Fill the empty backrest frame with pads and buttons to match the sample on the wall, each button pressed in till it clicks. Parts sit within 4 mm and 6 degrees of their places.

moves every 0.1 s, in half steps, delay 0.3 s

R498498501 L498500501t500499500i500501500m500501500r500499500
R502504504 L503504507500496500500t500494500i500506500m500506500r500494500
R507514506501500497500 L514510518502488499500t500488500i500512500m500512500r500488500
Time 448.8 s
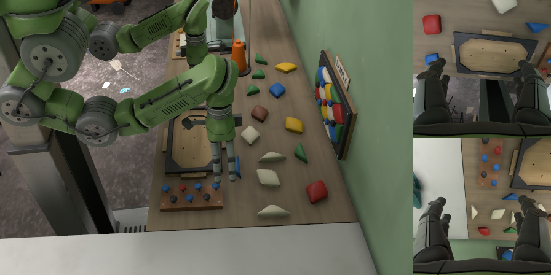C542 R502672426500600500493500600126t518426647i518574647m482574647r482426647e431637427 L488671512500600500506500400126t518574647i518426647m482426647r482574647e417636525

R515526513501500493500 L530520533504478498500t500489500i500512500m500512500r500488500
R524540520500500491500e505540502 L543532549507468497500t500491500i500511500m500511500r500489500e517512499
R528544523500500489500 L558542566509458496500t500494500i500511500m500511500r500489500
R525542522500500489500e502532504 L571550578508448494500t500495500i500511500m500511500r500489500e527512501
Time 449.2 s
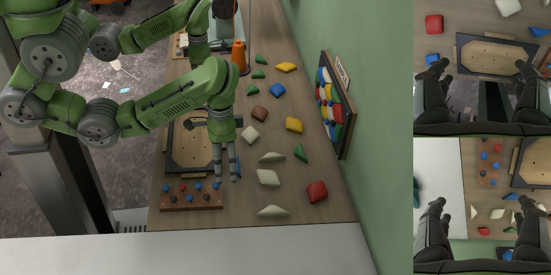C542 R504674427501600500494500600126t518426647i518574647m482574647r482426647e431638427 L491673515500600501513501401114t518565647i518435647m482435647r482565647e419637525

R521534517500500491500 L577554584509444491500t500495500i500511500m500511500r500489500
R511522510 L577554586511442491500t500493500i500511500m500511500r500489500
R504510505501500497500 L578554588510444489500t500492500i500511500m500511500r500489500
R501502502501500497500 L577554586511444486500t500491500i500512500m500512500r500488500
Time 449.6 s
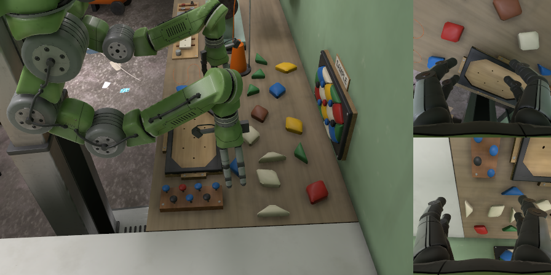C542 R510683432508600500493501600126t518426647i518574647m482574647r482426647e433646428 L505684530501600507546506411093t518557647i518448647m482448647r482552647e427639526

L577554586511444486500t500491500i500505500m500505500r500495500
L577554586511444484500t500491500i500505500m500505500r500495500
R497500499 L569548577509450485500t500492500
L556540563507460486500t500496500
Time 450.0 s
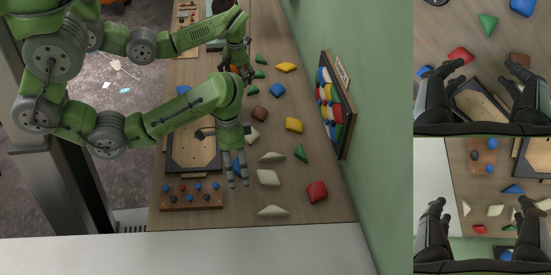C542 R512685433510599501494500600126t518426647i518574647m482574647r482426647e433649428 L522696550502599515579508439070t518547647i518461647m482461647r482539647e443645529

L539528544508470488500t500495500
L523516527505480491500t500495499i500507499m500507499r500493499
L511506515503490492500t500487498i500519496m500519496r500481496
L505502507502496495500t500499500i500499500m500499500r500501500
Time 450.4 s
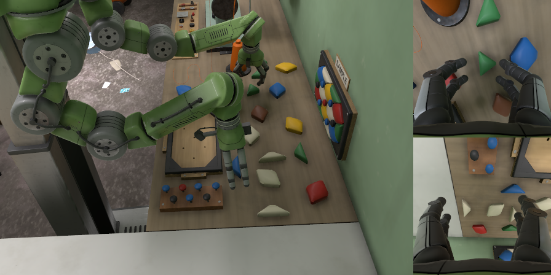C542 R512686433510599501494500600126t518426647i518574647m482574647r482426647e432649428 L537706566503598521595503470059t518538647i518464647m482464647r482536647e458646535

L501502502i500494501m500494501r500506501
hold
hold
Lt500501500
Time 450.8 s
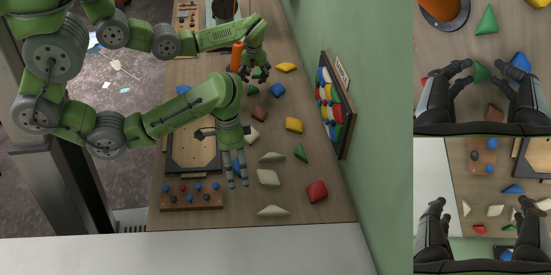C542 R511685433510599501494500600126t518426647i518574647m482574647r482426647e432649428 L539708569505597524597500477043t518531646i518472646m482472646r482528646e461646536

hold
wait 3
R497498499 L497498499
L497496499
hold
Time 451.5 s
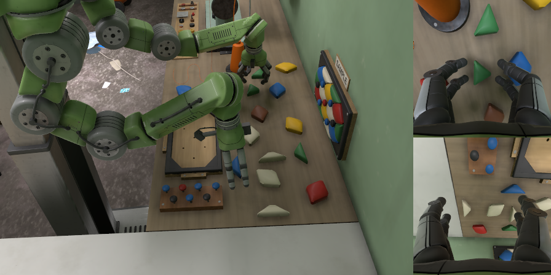C542 R511686433510599501494500600126t518426647i518574647m482574647r482426647e432649428 L539708569505597524597500477054t518535647i518465647m482465647r482535647e461646536

L497498499
R497500499
hold
L497500499
R497498499 L498502496500502500500
L498510496
L499518498500502500500
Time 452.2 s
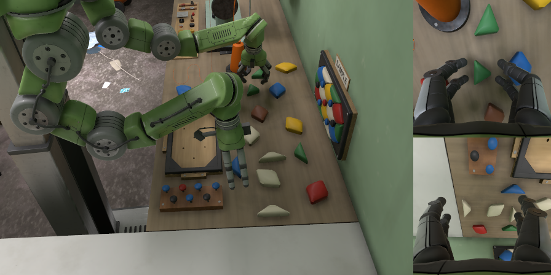C542 R511686433510599501494500600126t518426647i518574647m482574647r482426647e432649428 L539708569505597524597500477054t518535647i518465647m482465647r482535647e460646536

L499526498500502500500
L498534496500502500500t500499500i500501500m500501500r500499500
L499530498t500495500i500505500m500505500r500495500
L498522501
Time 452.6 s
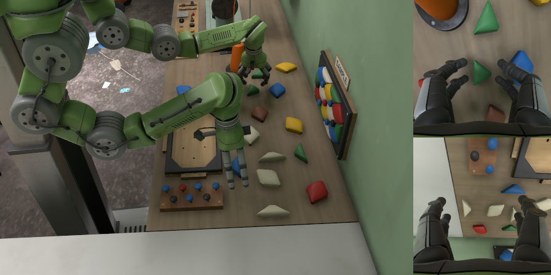C542 R511685433510599501494500600126t518426647i518574647m482574647r482426647e432649428 L539710568506597524597500476054t518535647i518465647m482465647r482535647e460647536

L497512499t500495500i500505500m500505500r500495500
L497502499t500495500i500505500m500505500r500495500
Lt500496499i500506499m500506499r500494499
Lt500495499i500508498m500509498r500491498
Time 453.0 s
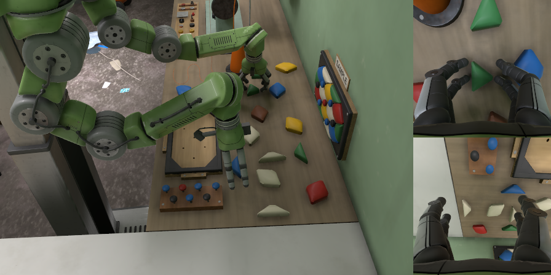C542 R511685433510599501494500600126t518426647i518574647m482574647r482426647e432649428 L539717568505597524597501475047t518531647i518468647m482468647r482532647e461648536

Lt500496499m500508498r500492498
Lt500496499i500506499m500509498r500491498
Lt500503501i500496501m500501500r500499500
L497492499i500495501m500500501
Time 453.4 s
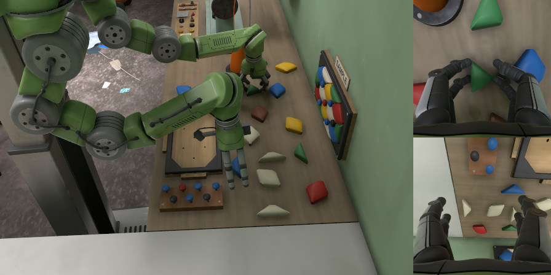C542 R511685433510599501494500600126t518426647i518574647m482574647r482426647e432649428 L539718568506597524597500475036t518526646i518474646m482472647r482529647e461648536

L497482499i500494501m500500501
L493464494498506501500i500497501m500501500r500498500
L485444487498512501500t500501500i500499500m500502499
L462442469498528505500i500501500r500497500
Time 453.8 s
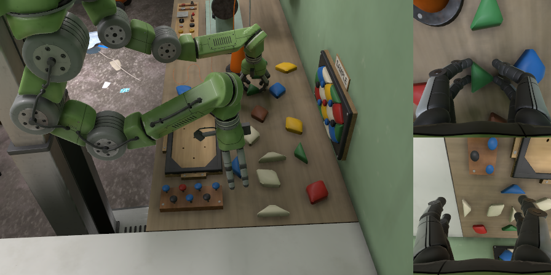C542 R511685433510599501494500600126t518426647i518574647m482574647r482426647e432649428 L539717568506597524597500475036t518526646i518474646m482471647r482529647e461648536

L434454444496552511500m500502499r500497499
L412468430494566511500m500503499
L404480426492568508500r500497499
L397492430493568505500r500497499
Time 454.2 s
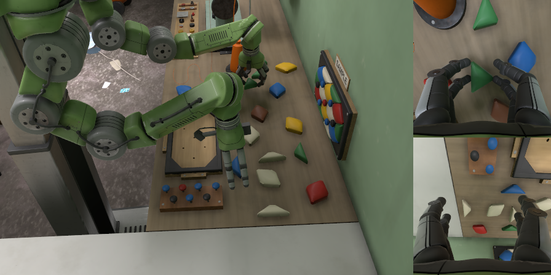C542 R511685433510600501494500600126t518426647i518574647m482574647r482426647e432649428 L536707564507597522593501464041t518528647i518471647m482471647r482529647e455648534

L391498432494570501500
L389502437495570498500
L388506440498568495500m500504499r500496499
L398510447499562492500
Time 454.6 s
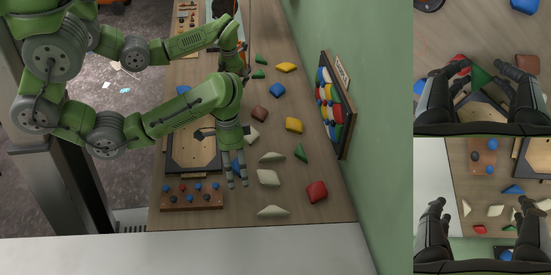C542 R511685433510600501494500600126t518426647i518574647m482574647r482426647e432649428 L515702549511598514564503423040t518528647i518472647m482471647r482529647e433651529

L416514458499550494500e397496489
L441514471500536496500m500504499r500496500
L464514483501522497500
L481512491499512498500m500505499
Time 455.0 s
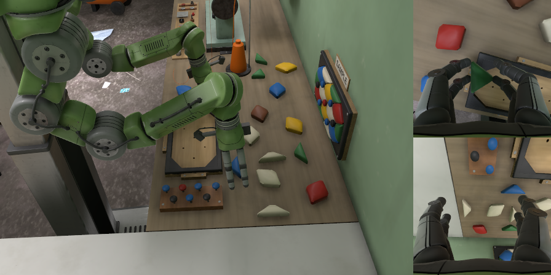C542 R511685433510600501494500600126t518426647i518574647m482574647r482426647e432649428 L493703536521598504519500402040t518528647i518472647m482471647r482529646e403651524

L491510495
L497504499r500495499
hold
hold
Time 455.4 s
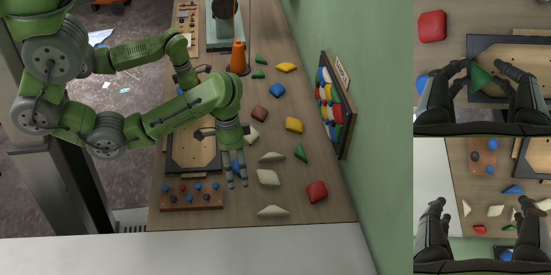C542 R511685433510600501494500600126t518426647i518574647m482574647r482426647e433649428 L484706531524597500500501400040t518528647i518472647m482471646r482529647e392650524

hold
L499506498500502500500
L499514498500504500500t500503500i500497500m500502500r500497499
Re500498500 L500520500m500501500r500499499e499516498
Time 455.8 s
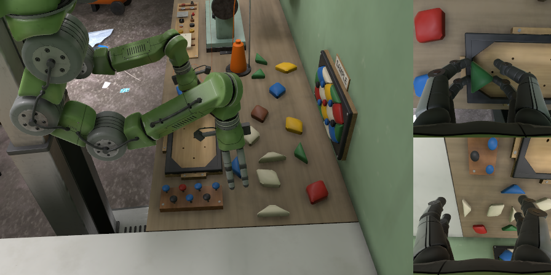C542 R511685433510599501494500600126t518426647i518574647m482574647r482426647e433649428 L484707531524597500500500400040t518528647i518472647m482471646r482529647e392650523

Re500496500 L500520500t500503500i500497500e499518498
L500512500499500498500m500501500r500500499
L500506500m500500499
hold
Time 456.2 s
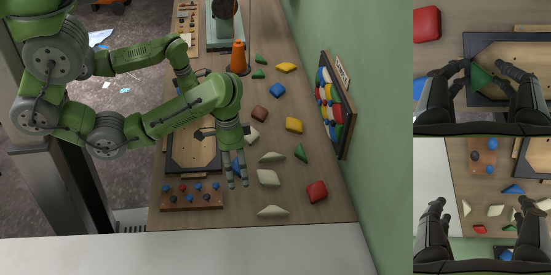C542 R511685433510599501493500600126t518426647i518574647m482574647r482426647e433649428 L484710531524597500498500400045t518530647i518470647m482471647r482529647e392652523

Lr500500499
Lm500499500r500501500
hold
Lr500501501
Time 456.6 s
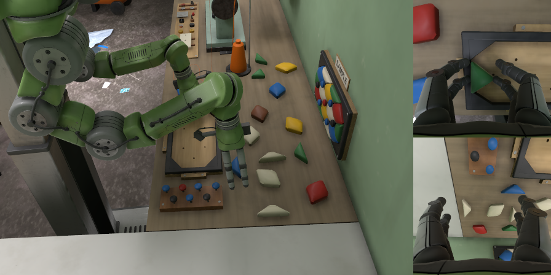C542 R511685433510599501494500600126t518426647i518574647m482574647r482426647e432649428 L484712531525597499498500400047t518531647i518469647m482470646r482530646e392653523

Lm500499501
L497498499
hold
R500500500t500503500i500498500m500498500r500502500 L498496501
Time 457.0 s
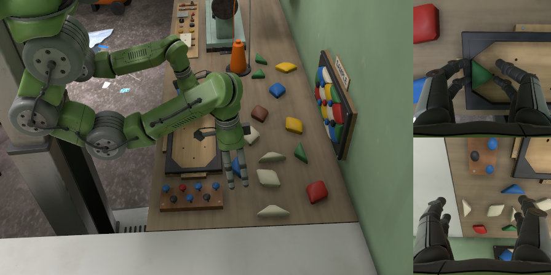C542 R511685433510599501494500600126t518426647i518574647m482574647r482426647e432649428 L484712531525597499498500400047t518531647i518469647m482470646r482531646e392653523

R513504499499504498500t500508500i500492500m500492500r500508500 L501484502
R530510500498510496500t500512500i500488500m500488500r500512500e509502500 L507472501501494502500e513508501
R554518498498516495500t500510500i500489500m500489500r500511500e512494501 L530470509498480505500e542516506
R575526497496520491500t500508500i500496500m500496500r500504500 L556472517496464506500
